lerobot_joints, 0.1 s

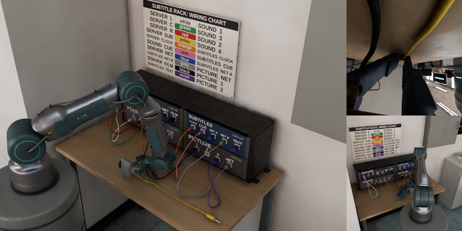R joints 42 66 102 -132 -66 22, 430 -130 19, 7 84 -54, -97 18 15, 13. Torso joints 232. Base. Camera -738 -980 1170, 76 40 -52, 46 -89 -1
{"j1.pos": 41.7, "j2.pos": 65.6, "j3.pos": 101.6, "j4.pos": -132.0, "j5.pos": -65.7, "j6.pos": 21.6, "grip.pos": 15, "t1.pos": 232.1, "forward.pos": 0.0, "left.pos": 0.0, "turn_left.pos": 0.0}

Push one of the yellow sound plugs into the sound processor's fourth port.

{"j1.pos": 41.6, "j2.pos": 65.7, "j3.pos": 101.7, "j4.pos": -132.2, "j5.pos": -65.3, "j6.pos": 21.9, "grip.pos": 10, "t1.pos": 231.9, "forward.pos": 0.0, "left.pos": 0.0, "turn_left.pos": 0.0}
